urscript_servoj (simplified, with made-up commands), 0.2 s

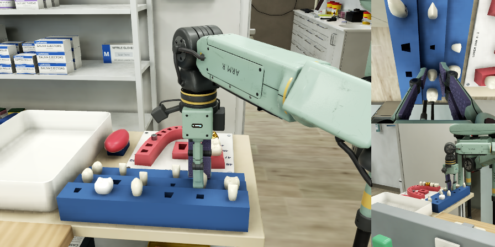R joints -59 110 70 125 62 94 -56, 572 -58 58, -1 0 -100, -26 -97 0, 27. Torso joints 619. Base. Camera 684 502 402, -14 -91 -38, -99 16 -1
servoj([-1.0347, 1.9231, 1.2182, 2.1885, 1.0764, 1.6363, -0.9707])
rq_move(198)
set_torso([0.619])
set_base([0.000, 0.000, 0.0000])

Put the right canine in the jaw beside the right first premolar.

servoj([-1.0361, 1.9185, 1.2260, 2.1959, 1.0853, 1.6285, -0.9730])
